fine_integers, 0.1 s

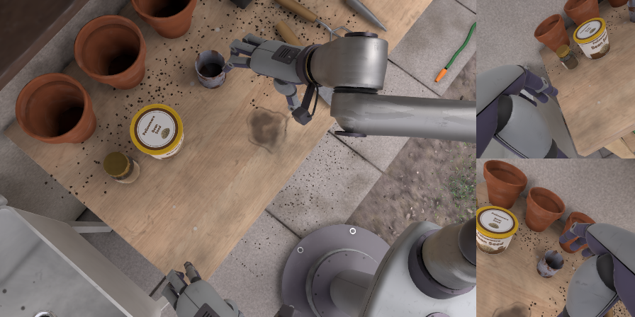R 573 -269 234, 2 10 -99, 97 -23 -1, 106, tips 17 -33 122, 31 134 124, 5 135 124, -20 136 121. L 503 115 213, 0 0 -100, -97 23 0, 106, tips 17 12 136, 28 -115 137, 6 -116 138, -18 -116 134. Camera 499 6 975, 8 -18 -98, -91 -42 0
57323,-26919,23372,-24116,-19029,-1172,10560,1676,-3306,12239,3058,13395,12416,550,13535,12430,-1971,13575,12051,50256,11452,21286,-19548,24581,0,10560,1652,1208,13575,2840,-11490,13726,550,-11557,13784,-1764,-11603,13378

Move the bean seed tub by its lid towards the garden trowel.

61547,-24393,21363,-23657,-18697,-2229,10560,1677,-2808,12490,3059,12903,12660,550,13303,12553,-2013,13549,12072,50261,11444,21282,-19553,24592,-7,10560,1652,1207,13576,2840,-11490,13726,550,-11557,13784,-1764,-11603,13378
